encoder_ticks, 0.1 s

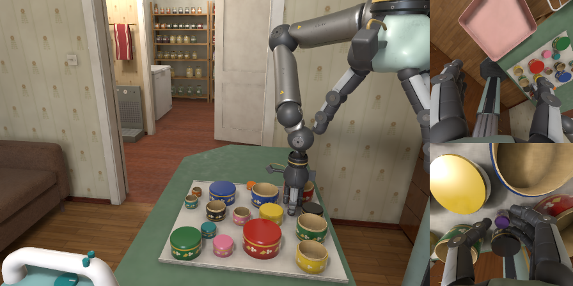R joints 43 82 -101 120 -39 -30 -101, 234 -399 45, 0 -1 -100, -83 -56 0, 35, tips 0 -27 145, 23 24 147, 0 25 146, -23 25 147. L joints 123 -10 -118 69 -70 42 -101, 554 -84 441, 0 0 -100, 0 -100 0, 126, tips 0 76 145, 23 -74 147, 0 -74 147, -23 -74 147. Torso joints 899. Base. Camera 932 54 564, -59 -73 -36, -78 63 0
2543,2982,901,3408,1608,1702,904,35,0,-27,145,23,24,147,0,25,146,-23,25,147,3444,1937,710,2837,1250,2521,894,126,0,76,145,23,-74,147,0,-74,147,-23,-74,147,899,0,0,2048

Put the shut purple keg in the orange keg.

2543,2982,901,3408,1608,1703,904,21,0,-21,145,23,20,147,0,18,146,-23,20,147,3444,1936,710,2837,1250,2521,893,126,0,76,145,23,-74,147,0,-74,147,-23,-74,147,899,0,0,2048
